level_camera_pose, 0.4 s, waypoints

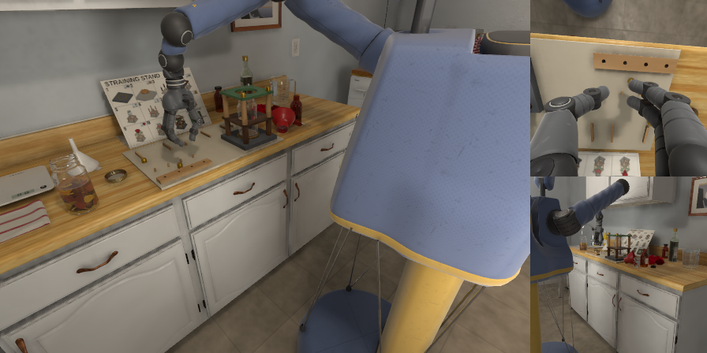R -298 394 930, 0 100 -2, -73 -2 -68, 30, tips 0 -27 176, 15 25 178, -15 26 178. Base. Camera 1426, -1 52 86, 100 2 0
R426598483500600498427498432030t500500500i500500500m500500500 B500500500

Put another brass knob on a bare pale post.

R418616478498600498426498433030
